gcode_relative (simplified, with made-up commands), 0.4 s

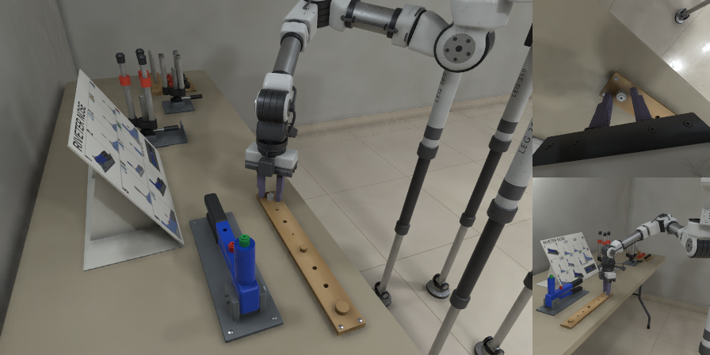R 682 31 787, 0 0 -100, -84 54 0, 32. Base. Camera 856 709 1293, -20 -81 -55, -97 22 2

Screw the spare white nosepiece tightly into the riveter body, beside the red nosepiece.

G91 G1 X0.0 Y0.0 Z-0.4 A0.0 B0.0 C0.0 S8.2
